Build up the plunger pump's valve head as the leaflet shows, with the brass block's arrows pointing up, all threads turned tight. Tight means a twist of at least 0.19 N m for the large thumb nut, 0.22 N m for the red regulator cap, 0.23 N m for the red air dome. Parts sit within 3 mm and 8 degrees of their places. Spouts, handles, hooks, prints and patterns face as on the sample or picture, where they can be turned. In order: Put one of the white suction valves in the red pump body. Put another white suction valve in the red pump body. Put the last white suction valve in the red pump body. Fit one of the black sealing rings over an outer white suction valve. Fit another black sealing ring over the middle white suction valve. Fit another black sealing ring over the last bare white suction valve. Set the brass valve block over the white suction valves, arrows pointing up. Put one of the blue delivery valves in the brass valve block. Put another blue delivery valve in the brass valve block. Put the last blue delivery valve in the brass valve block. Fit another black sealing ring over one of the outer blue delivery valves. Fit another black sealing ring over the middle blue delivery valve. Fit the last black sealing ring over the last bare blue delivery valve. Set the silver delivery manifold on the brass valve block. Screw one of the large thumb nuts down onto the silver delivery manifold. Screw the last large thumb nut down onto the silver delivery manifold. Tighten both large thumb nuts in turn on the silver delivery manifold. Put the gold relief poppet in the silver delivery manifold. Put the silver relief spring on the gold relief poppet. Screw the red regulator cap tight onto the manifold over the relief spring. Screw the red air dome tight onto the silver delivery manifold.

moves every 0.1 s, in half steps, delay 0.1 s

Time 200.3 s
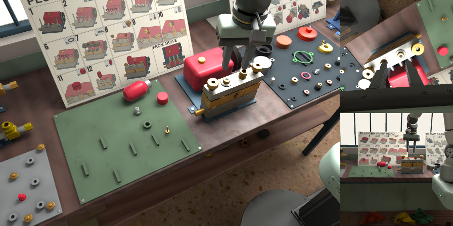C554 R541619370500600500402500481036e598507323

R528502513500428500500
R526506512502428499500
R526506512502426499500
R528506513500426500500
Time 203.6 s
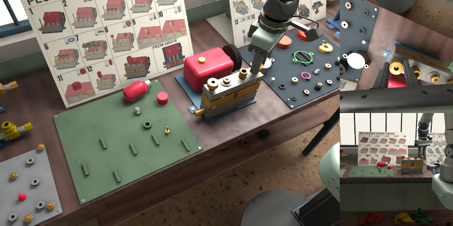C554 R558628378500600500425500434027e599507327

R500500500500606500500
R500500500500606500500
R500500500500606500500
R500500500500606500500
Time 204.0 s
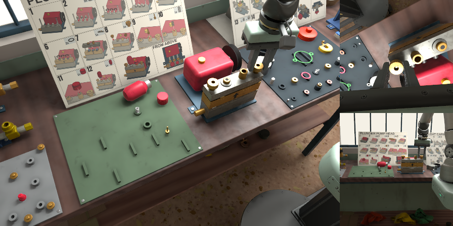C554 R558629378500600500401500510027e598507326

R500500500500604500500
R500500500500592500500
R500500500500574500500
R500500500500556500500
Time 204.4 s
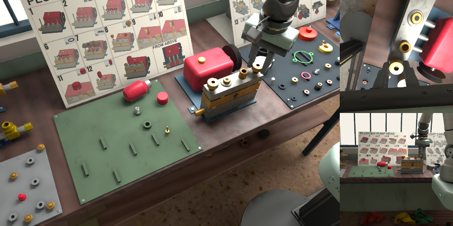C554 R558629378500600500430500572027e596507325

R500500500500542500500
R500500500500526500500
hold
hold
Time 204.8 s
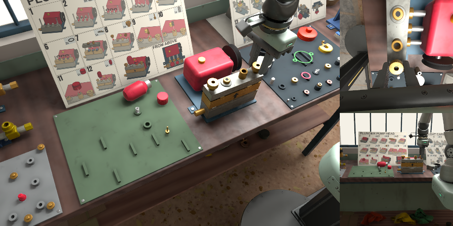C554 R558629378500600500447500585027e595507324

R500500500500518500500
R500500500500534500500
R500500500500538500500
R500500500500534500500
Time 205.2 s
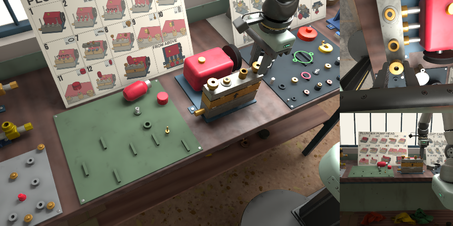C554 R558629378500600500465500594027e594508324

R500500500500520500500
hold
hold
R500500500500500500510
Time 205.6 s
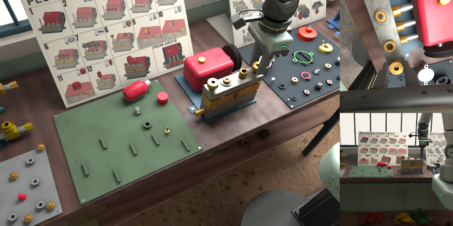C554 R558629378500600500474500597027e594508323

R500500500500500500509
hold
hold
R500498500
R500490500
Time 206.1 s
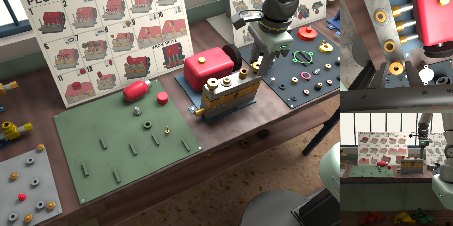C554 R558628378500600500474500597036e594508323

R499480498500496500500
R495470498500482500500
R489466494500462500500
R480472490499438498500
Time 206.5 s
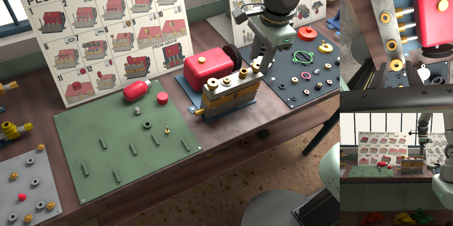C554 R557622378500600500460500591036e599506322

R472482487499420498500
R469492486500412500500
R471498485498412501500
R472502487498412501500
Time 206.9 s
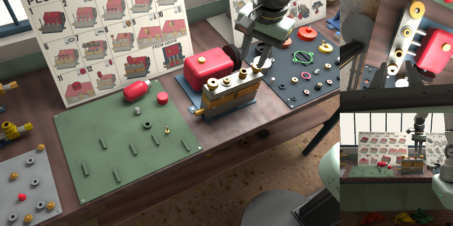C554 R550620374501600500412500548036e599506321

R472504487500412500500
R474504488500412500500
R474504488500412500500
R474504488500412500500
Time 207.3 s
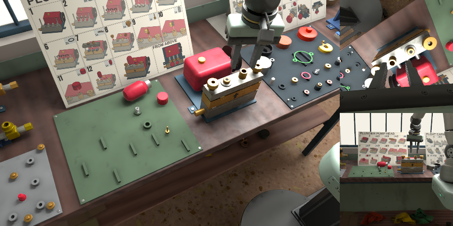C554 R544621372500600500402501482036e596507322

R476504487500410500500
R475506489500410500500
R475508489500412500500
R474508488500412500500e491504515
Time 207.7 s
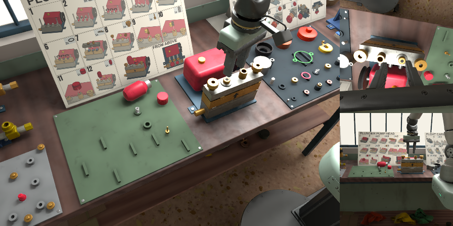C554 R539622369500600501436501423036e594508323

R474508486500412500500
R472508487500412500500
R472510487500418500500
R477510489500430500500
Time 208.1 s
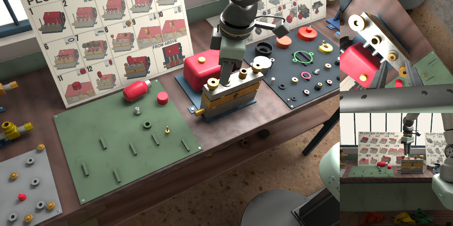C554 R533624366500600501497501400036e591509326

R481508491500444500500
R485508491500460500500
R489508494500472500500
R492506497500478500500
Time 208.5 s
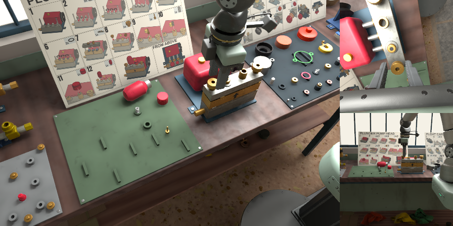C554 R529626364500600501531501405036e589510328

R494506496500482500500
R494510496500488500500
R495512498500492500500
R496508500
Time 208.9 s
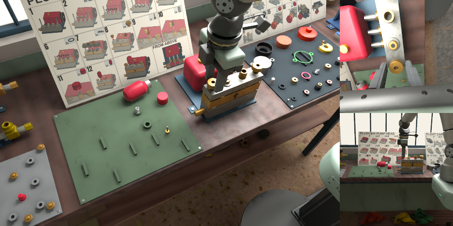C554 R528628363500600501541500409036e587511329

hold
hold
hold
R502500499500500500482
hold
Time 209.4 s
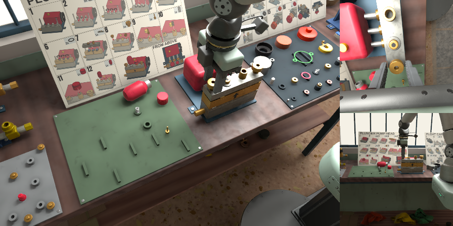C554 R528628363500600501541501409034e587511329

R500500500
hold
R500500500500516500500
R500500500500544500500
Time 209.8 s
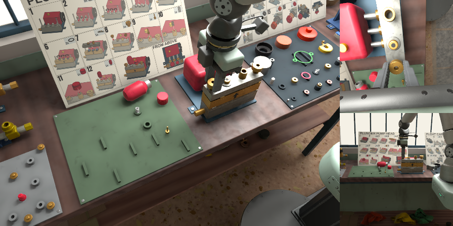C554 R528628363500600501536501407026e587511328

R500500500500572500500
R500500500500592500500
R500500500500602500500
R500500500500606500500
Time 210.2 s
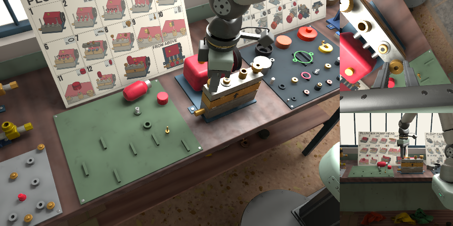C554 R528628363500600500471501404026e585511326

R500500500500604500500
R500500500500604500500
R500500500500606500500
R500500500500606500500
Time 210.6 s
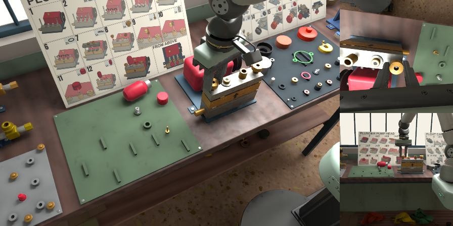C554 R528628363501600500410501455026e583511322

R500500500500606500500
R500500500500606500500
R500500500500596500500
R500500500500578500500e497502493
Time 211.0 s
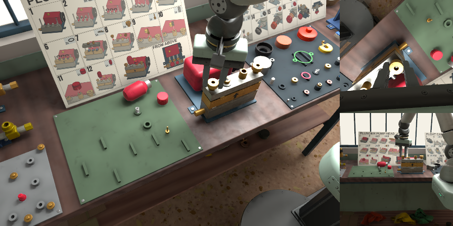C554 R528628363501600500405501532026e581512319

R500500500500560500500
R500500500500546500500
R500500500500530500500
hold
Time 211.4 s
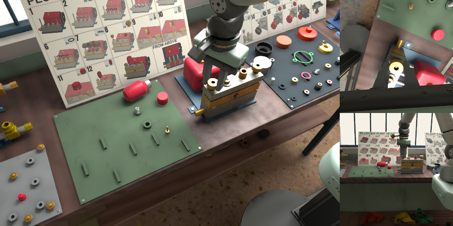C554 R528628363500600499423501564026e580512318

R500500500500504500500
hold
hold
R500500500500518500500
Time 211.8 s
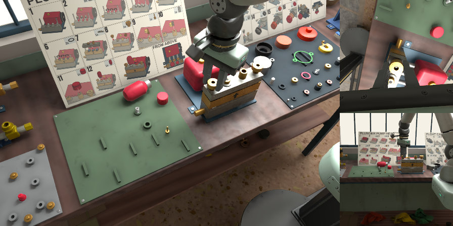C554 R528628363500600499424501565026e580512318

R500500500500534500500
R500500500500538500500
R500500500500534500500
R500500500500522500500
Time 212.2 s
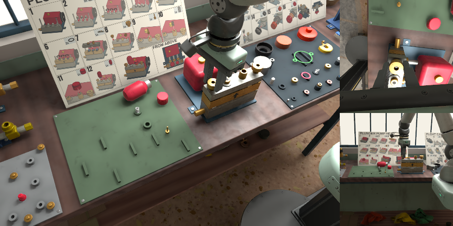C554 R528628363500600499443501582026e579513316

hold
hold
R500500500500500500510
R500500500500500500509
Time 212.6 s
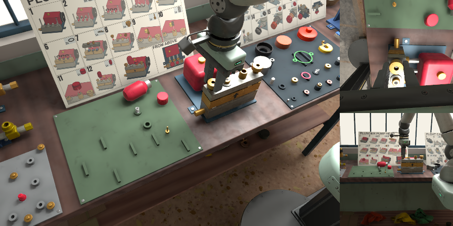C554 R528628363500600499446501584026e579513316

hold
hold
R500498500
R500490500
R500478500500498500500
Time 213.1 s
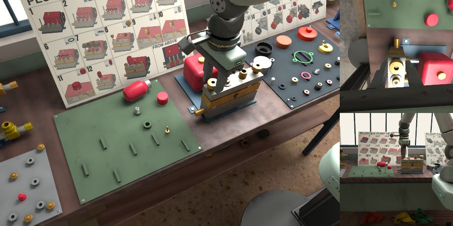C554 R528627363500600499446501584035e580512316

R505468502500486500500
R511464506500468500500
R521470512500450500500
R529480515500436500500
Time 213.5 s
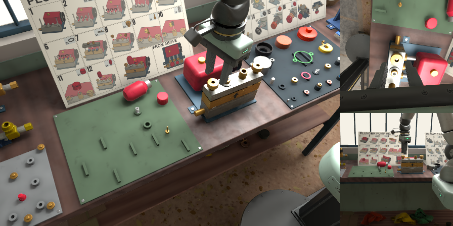C554 R530620365500600499428500570035e586510316

R533490514500428500500
R531494514500428500500
R529498515500428500500
R529500515500428500500
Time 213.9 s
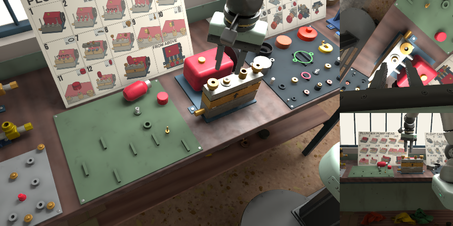C554 R537619368500600500402500521035e592508319

R528502513500428500500
R528502513500428500500
R526502512500428500500
R526504512500428500500
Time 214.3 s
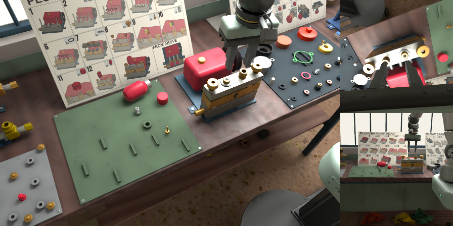C554 R543619371500600500406500466035e596507321

R527506512500426500500
R528506513501426502500
R526506514501428502500
R528508513502428499500
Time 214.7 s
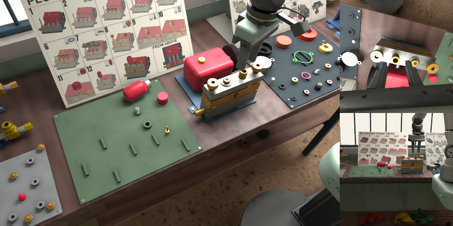C554 R549621374499600500439499421035e599506322

R528510513502430499500
R526512514500432500500
R523516511500442500500
R519516509500454500500
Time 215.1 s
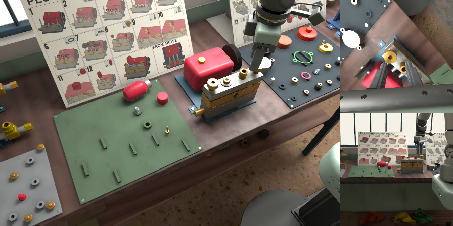C554 R555623377499600500485500401035e600506324

R514512507500466500500
R509512505499476498500
R505512502500482500500
R503510501502486499500
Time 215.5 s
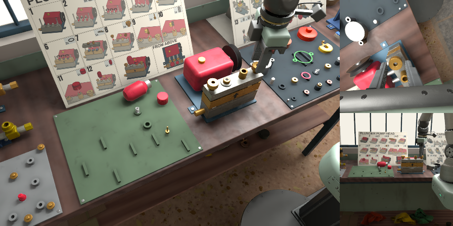C554 R558626378499600499506499400035e599507325

R503510501502490499500
R501514502500494500500
hold
hold
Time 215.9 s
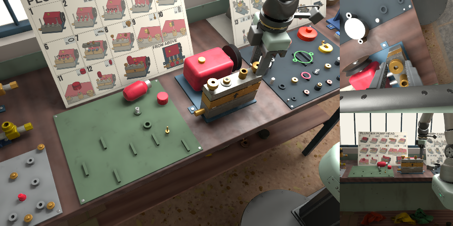C554 R558629378500600500511500401035e598507326

hold
R500500500500500500483
hold
hold
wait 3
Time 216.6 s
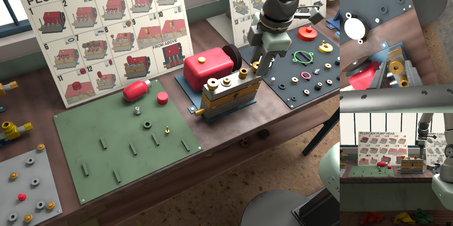C554 R558628378500600500511500401027e598507326

hold
hold
R500500500500516500500
R500500500500544500500
R500500500500572500500
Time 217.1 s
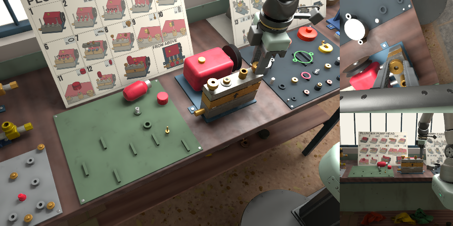C554 R558628378500600500507500400027e598507326

R500500500500592500500
R500500500500602500500
R500500500500606500500
R500500500500608500500
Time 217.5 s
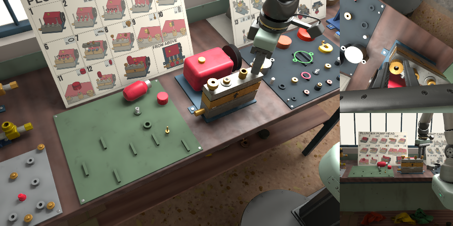C554 R558629378500600500444500417027e596507325

R500500500500608500500
R500500500500608500500
R500500500500608500500
R500500500500608500500
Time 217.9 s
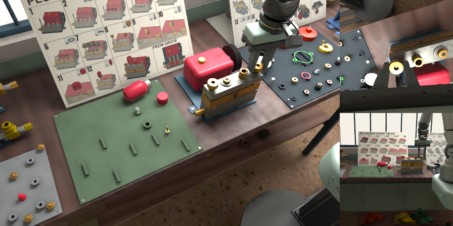C554 R558629378500600500400500493027e593508323

R500500500500610500500
R500500500500598500500
R500500500500582500500
R500500500500566500500
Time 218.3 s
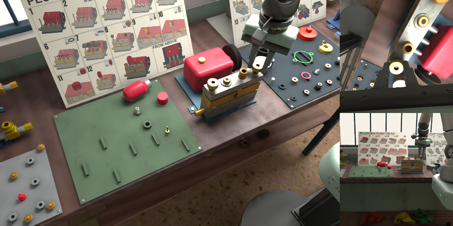C554 R558629378500600500423500563025e591508320

R500500500500550500490
R500500500500536500500
hold
hold
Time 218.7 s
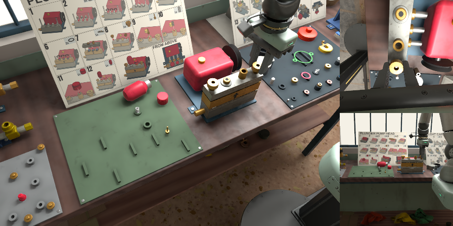C554 R558629378500600500445500583025e589509319

hold
hold
hold
R500500500500500500500
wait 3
R500500500500500500510
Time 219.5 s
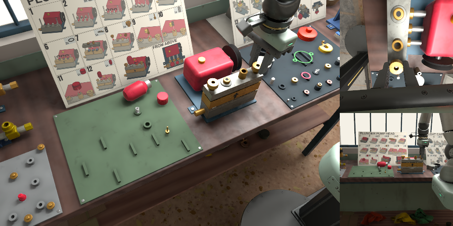C554 R558629378500600500445500584025e589509319

hold
hold
hold
R500496500
R500488500500502500500
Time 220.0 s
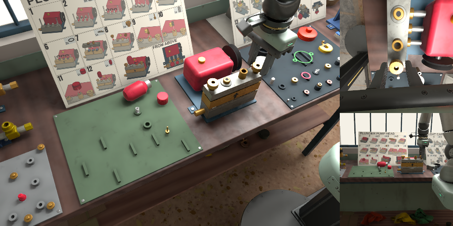C554 R558628378500600500446500584035e590509319

R497478497500500500500
R486472493500488500500
R477474489500472500500
R469482486500456500500
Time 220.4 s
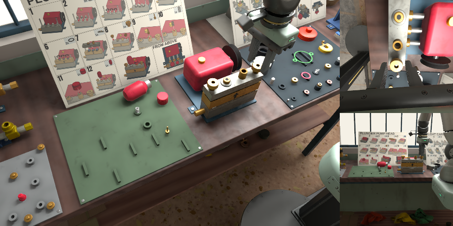C554 R556623377500600500440500580035e594507318

R466488485500446500500
R468492484500444500500
R471492485500444500500
R472494487500442500500
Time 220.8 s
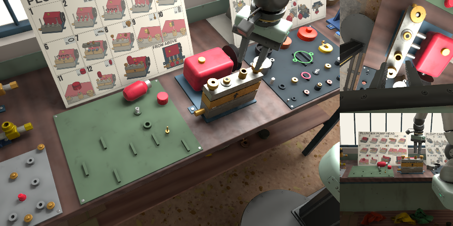C554 R549621374500600500413500550035e594507318

R472496487500442500500
R472496487500444500500
R474494486500444500500
R474496488500444500500
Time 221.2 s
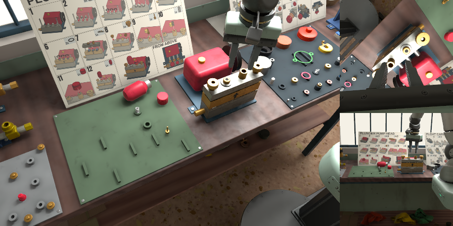C554 R543620371500600500400500507035e593507318

R474498488500444500500
R473500488500444500500
R472502487500444500500
R474504486500444500500
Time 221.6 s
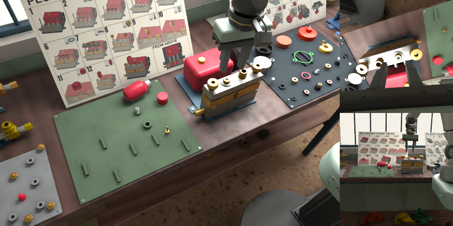C554 R537619368500600500407500464035e591508318

R474506486500444500500
R472512487500446500500
R474516488500450500500
R481520491500456500500
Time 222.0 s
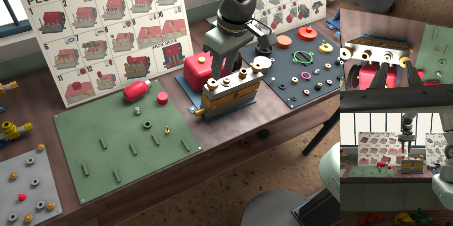C554 R531621365500600500430500429035e587509319

R487518495500466500500
R492516497500476500500
R497512497500484500500
R499510498500488500500
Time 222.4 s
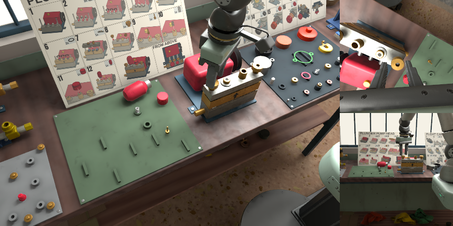C554 R528625364500600500449500414035e584511320

R497512499500490500500
R497514499500494500500
R499512498500496500500
hold
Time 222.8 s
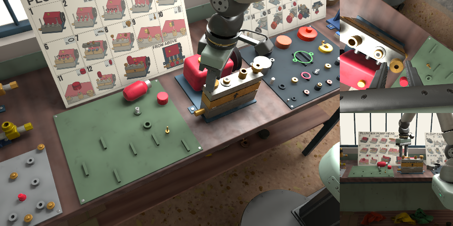C554 R528628363500600500455500411035e582511321

R500502500
hold
hold
R500500500500500500483
hold
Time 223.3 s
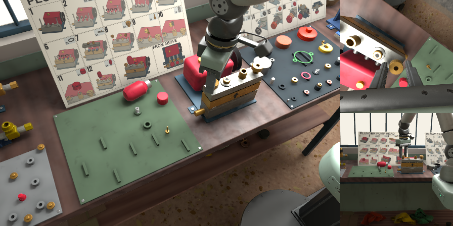C554 R528628363500600500455500411035e582512321

R500500500
hold
R500500500500510500500
R500500500500534500490
R500500500500566500500
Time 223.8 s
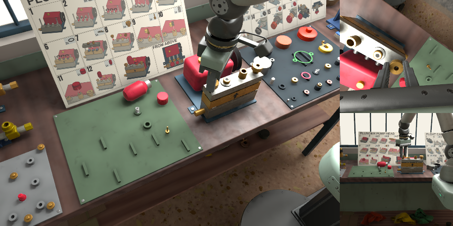C554 R528628363500600500452500412026e582512320

R500500500500590500500
R500500500501602502500
R500500500501604502490
R500500500502604499500
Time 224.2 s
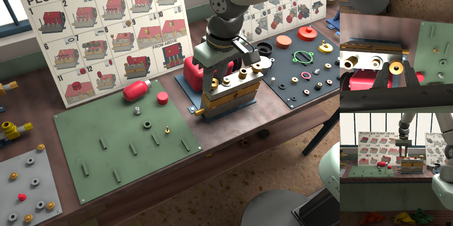C554 R528628363500600500409499459028e580512317

R500500500500604500500
R500500500500602500500
R500500500501604497500
R500500500500598500500
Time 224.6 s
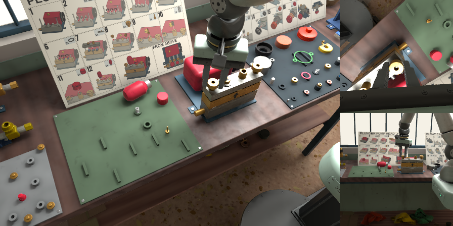C554 R528628363500600500403500523028e578513314

R500500500500580500500
R500500500499564498500
R500500500500552500500
R500500500500538500500
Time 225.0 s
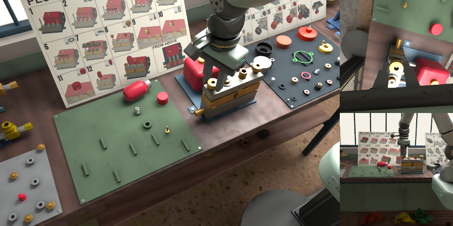C554 R528628363500600500436500576027e575515309

hold
hold
R501500502500506500510
R501500502500506500509
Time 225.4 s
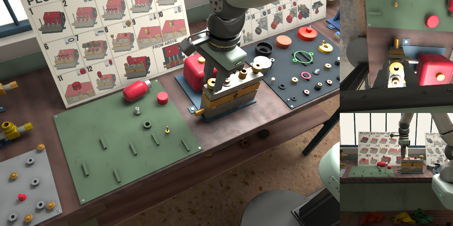C554 R527628363500600500444500583032e574515309

R500500500
R500492500
R500482500
R490472492500496500500
